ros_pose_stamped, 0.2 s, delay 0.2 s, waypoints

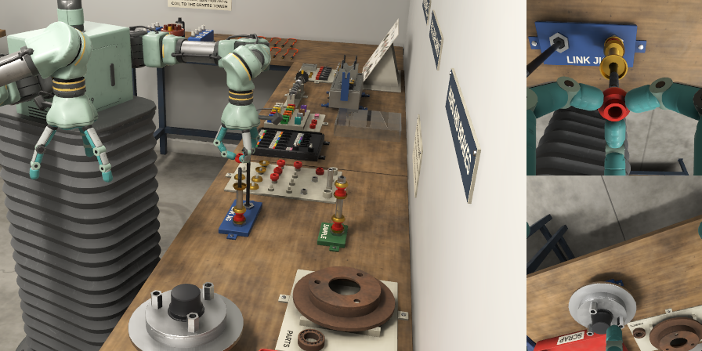R 383 -369 284, 0 0 -100, 55 84 0, 142, tips 0 -82 147, 71 41 147, -71 41 147. L 519 36 187, 0 0 -100, 76 -65 0, 21, tips 0 19 130, 16 -9 133, -16 -8 133. Base. Camera 1246 -1190 776, -43 81 -40, 87 49 3
right_pose: {position: {x: 0.3826, y: -0.3694, z: 0.2835}, orientation: {x: 0.284, y: 0.959, z: 0.000, w: 0.002}}
right_gripper: {position: 0.1421}
right_thumb: {thumb_x: 0.0000, thumb_y: -0.0818, thumb_z: 0.1467}
right_index: {index_x: 0.0707, index_y: 0.0408, index_z: 0.1467}
right_middle: {middle_x: -0.0707, middle_y: 0.0408, middle_z: 0.1467}
left_pose: {position: {x: 0.5192, y: 0.0359, z: 0.1872}, orientation: {x: 0.908, y: 0.420, z: 0.001, w: 0.001}}
left_gripper: {position: 0.0206}
left_thumb: {thumb_x: 0.0000, thumb_y: 0.0186, thumb_z: 0.1305}
left_index: {index_x: 0.0164, index_y: -0.0091, index_z: 0.1327}
left_middle: {middle_x: -0.0155, middle_y: -0.0081, middle_z: 0.1325}
base: {forward: 0.0000, left: 0.0000, turn_left: 0.000}

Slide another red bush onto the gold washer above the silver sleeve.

right_pose: {position: {x: 0.3827, y: -0.3696, z: 0.2834}, orientation: {x: 0.282, y: 0.959, z: 0.001, w: 0.002}}
left_pose: {position: {x: 0.5187, y: 0.0360, z: 0.1698}, orientation: {x: 0.907, y: 0.420, z: -0.001, w: -0.001}}
left_gripper: {position: 0.0060}
left_thumb: {thumb_x: 0.0000, thumb_y: 0.0066, thumb_z: 0.1225}
left_index: {index_x: -0.0019, index_y: 0.0021, index_z: 0.1184}
left_middle: {middle_x: 0.0019, middle_y: 0.0013, middle_z: 0.1187}
base: {forward: 0.0000, left: 0.0001, turn_left: 0.000}
